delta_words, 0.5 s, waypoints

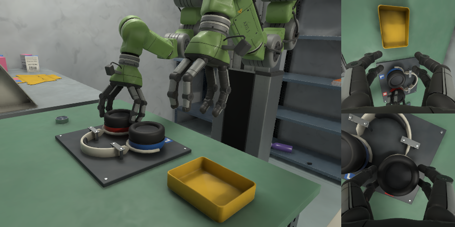R -142 244 697, -14 95 -28, -90 0 44, 88, tips 18 -53 146, 18 51 147, -18 51 147, -18 -51 147. L 57 146 493, -19 95 -23, -76 -29 -58, 70, tips 18 44 147, 18 -43 147, -18 -43 147, -18 43 147. Base. Camera 1152, 1 32 95, 100 -3 0

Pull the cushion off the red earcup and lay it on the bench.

R right 0 ccw 1 close 30t500517500i500478499m500477499r500522499 L near 1 ccw 1 close 1t500500500i500499500m500499500r500501500 B500500500
